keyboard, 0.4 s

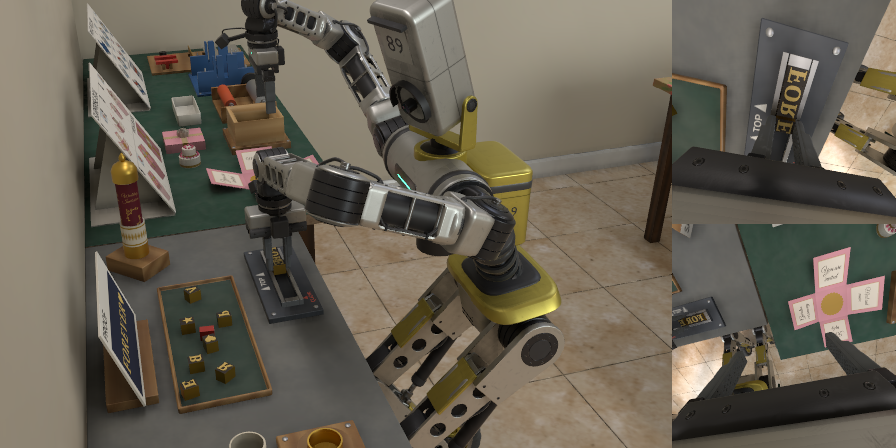R -166 556 1660, 0 100 0, -26 0 97, 110. L -128 781 1331, 0 100 0, 96 0 28, 24. Base. Camera 823, -1 46 89, 100 2 0

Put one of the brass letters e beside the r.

L> a1 f4 w2 x24
